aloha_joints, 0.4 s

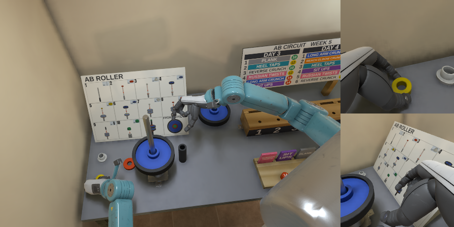R joints 64 32 -48 104 57 -66 60, 556 -47 1008, -9 59 -81, 99 14 0, 34, tips 16 13 124, 15 80 125, 6 43 74. L joints 36 25 -32 88 -8 -72 112, 633 291 816, 55 -22 -81, -38 -93 0, 19, tips 15 -23 124, 15 -69 125, 7 -44 69. Torso joints 283. Base. Camera 140 232 1683, 54 -32 -78, -56 -83 -5
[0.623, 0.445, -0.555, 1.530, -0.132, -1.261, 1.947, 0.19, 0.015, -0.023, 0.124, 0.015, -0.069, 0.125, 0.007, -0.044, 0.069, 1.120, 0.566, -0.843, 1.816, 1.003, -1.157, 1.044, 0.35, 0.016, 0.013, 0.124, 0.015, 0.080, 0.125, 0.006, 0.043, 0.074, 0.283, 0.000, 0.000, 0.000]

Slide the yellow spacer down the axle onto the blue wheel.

[0.635, 0.544, -0.541, 1.748, 0.032, -1.334, 1.805, 0.04, 0.017, -0.041, 0.119, 0.018, -0.051, 0.120, 0.007, -0.044, 0.065, 1.122, 0.566, -0.843, 1.817, 1.004, -1.158, 1.044, 0.35, 0.016, 0.013, 0.124, 0.015, 0.080, 0.125, 0.006, 0.044, 0.074, 0.282, 0.000, 0.000, 0.000]
